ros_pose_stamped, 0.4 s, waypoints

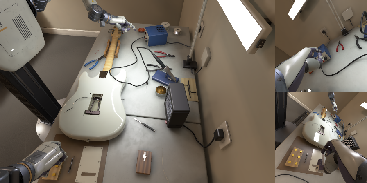R 489 -365 168, 0 1 -100, -3 100 1, 12, tips 17 28 106, 17 65 108, 6 44 74, -10 40 66, -21 39 60. L 430 464 138, 32 20 -93, -79 -48 -37, 0, tips 33 -78 94, 29 -110 121, 5 -40 64, -10 -37 59, -22 -37 54. Base. Camera 791 -405 716, -19 58 -79, 95 31 0
right_pose: {position: {x: 0.4885, y: -0.3653, z: 0.1678}, orientation: {x: 0.016, y: -1.000, z: -0.003, w: 0.001}}
right_gripper: {position: 0.0118}
right_thumb: {thumb_x: 0.0171, thumb_y: 0.0277, thumb_z: 0.1064}
right_index: {index_x: 0.0174, index_y: 0.0654, index_z: 0.1077}
right_middle: {middle_x: 0.0060, middle_y: 0.0437, middle_z: 0.0738}
right_ring: {ring_x: -0.0098, ring_y: 0.0400, ring_z: 0.0661}
right_little: {little_x: -0.0214, little_y: 0.0394, little_z: 0.0598}
left_pose: {position: {x: 0.4296, y: 0.4642, z: 0.1384}, orientation: {x: -0.856, y: 0.480, z: -0.093, w: 0.167}}
left_gripper: {position: 0.0000}
left_thumb: {thumb_x: 0.0330, thumb_y: -0.0781, thumb_z: 0.0945}
left_index: {index_x: 0.0292, index_y: -0.1104, index_z: 0.1210}
left_middle: {middle_x: 0.0053, middle_y: -0.0404, middle_z: 0.0640}
left_ring: {ring_x: -0.0100, ring_y: -0.0373, ring_z: 0.0590}
left_little: {little_x: -0.0219, little_y: -0.0372, little_z: 0.0540}
base: {forward: 0.0000, left: 0.0000, turn_left: 0.000}

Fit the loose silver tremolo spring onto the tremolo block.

right_pose: {position: {x: 0.4833, y: -0.3579, z: 0.1497}, orientation: {x: 0.341, y: -0.940, z: 0.001, w: -0.001}}
right_gripper: {position: 0.0095}
right_thumb: {thumb_x: 0.0171, thumb_y: 0.0275, thumb_z: 0.1061}
right_index: {index_x: 0.0179, index_y: 0.0601, index_z: 0.1075}
right_middle: {middle_x: 0.0060, middle_y: 0.0438, middle_z: 0.0738}
right_ring: {ring_x: -0.0098, ring_y: 0.0400, ring_z: 0.0655}
right_little: {little_x: -0.0213, little_y: 0.0394, little_z: 0.0599}
left_pose: {position: {x: 0.4296, y: 0.4644, z: 0.1384}, orientation: {x: -0.856, y: 0.480, z: -0.093, w: 0.166}}
left_thumb: {thumb_x: 0.0332, thumb_y: -0.0783, thumb_z: 0.0948}
left_index: {index_x: 0.0291, index_y: -0.1107, index_z: 0.1207}
left_middle: {middle_x: 0.0053, middle_y: -0.0404, middle_z: 0.0639}
left_ring: {ring_x: -0.0101, ring_y: -0.0374, ring_z: 0.0588}
left_little: {little_x: -0.0217, little_y: -0.0370, little_z: 0.0544}
base: {forward: 0.0000, left: 0.0002, turn_left: 0.000}
